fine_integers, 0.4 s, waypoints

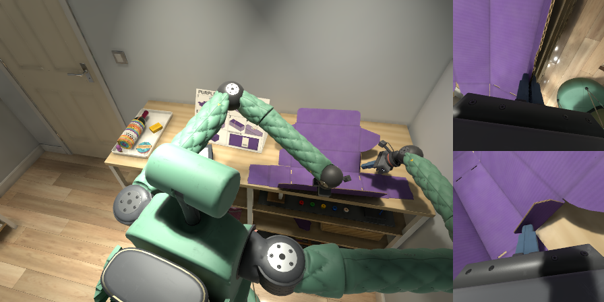R 782 -494 886, 13 63 -77, 98 -20 0, 0. L 573 -317 894, 37 9 -92, -90 -22 -38, 3. Base. Camera -185 -260 1902, 60 32 -74, 40 -91 -7
78204,-49367,88599,-20219,-16425,-7295,0,57268,-31690,89406,-22161,17345,-3507,268,0,0,0

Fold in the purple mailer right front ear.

78403,-54748,93599,-20202,-16392,-7336,7,56719,-31933,89006,-21444,16952,-4192,0,-28,17,0
